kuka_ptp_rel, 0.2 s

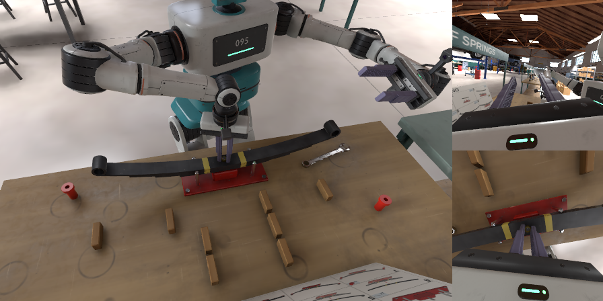R joints 123 46 -121 128 -74 71 112, 341 -179 88, -2 2 -100, -63 -77 0, 16. L joints 81 40 -71 65 0 73 -68, 544 84 393, -13 -96 25, -94 20 27, 62. Torso joints 345. Base. Camera 795 -484 743, -54 37 -75, 54 84 3

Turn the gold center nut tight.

R: PTP_REL {A1 2.28, A2 -0.91, A3 -2.58, A4 0.25, A5 0.90, A6 -2.00, A7 22.71}
R: GRIP(0.0)
L: PTP_REL {A1 0.02, A2 0.01, A3 0.00, A4 0.05, A5 -0.01, A6 -0.04, A7 0.02}
